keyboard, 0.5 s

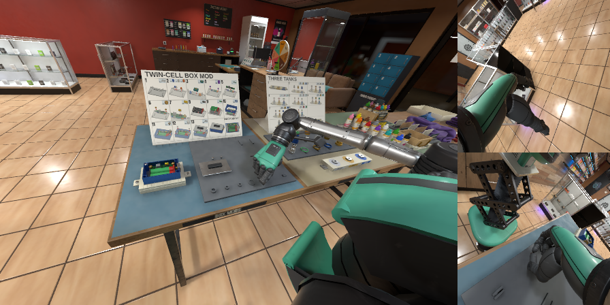R 160 377 363, -3 100 -3, -65 -4 -76, 0, tips 18 36 106, 19 55 107, 6 45 63, -10 43 56, -22 42 51. L -541 94 -6, 0 100 0, 95 0 -31, 96, tips 15 12 123, 21 -106 124, 4 -106 125, -13 -107 122, -28 -104 102. Base. Head -40 30. Camera 392, 6 59 81, 100 -9 0

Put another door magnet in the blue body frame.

R> a77 r23 s9 e15 thumb -1 -2 2 index -1 2 2 middle 0 -1 2 ring 0 -1 1 little 1 0 2
